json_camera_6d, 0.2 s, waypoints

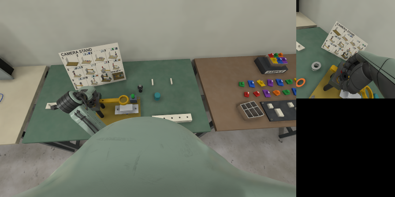R -334 21 791, 0 49 87, -7 -87 49, 27, tips 19 32 149, 31 78 149, 8 79 150, -14 52 67. Base. Camera 942, 0 -49 -87
{"arm": {"position": [-0.334, 0.021, 0.791], "rotation": [-0.998, 0.060, -0.034, -0.069, -0.870, 0.488], "gripper": 0.027, "thumb": [0.019, 0.032, 0.149], "index": [0.031, 0.078, 0.149], "middle": [0.008, 0.079, 0.150], "ring": [-0.014, 0.052, 0.067]}, "base": [0.000, 0.000, 0.000]}

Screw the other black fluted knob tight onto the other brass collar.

{"arm": {"position": [-0.334, 0.022, 0.790], "rotation": [-0.998, 0.060, -0.033, -0.069, -0.870, 0.489], "gripper": 0.037, "thumb": [0.019, 0.026, 0.148], "index": [0.031, 0.086, 0.149], "middle": [0.008, 0.085, 0.150], "ring": [-0.014, 0.051, 0.070]}, "base": [0.000, 0.000, -0.001]}
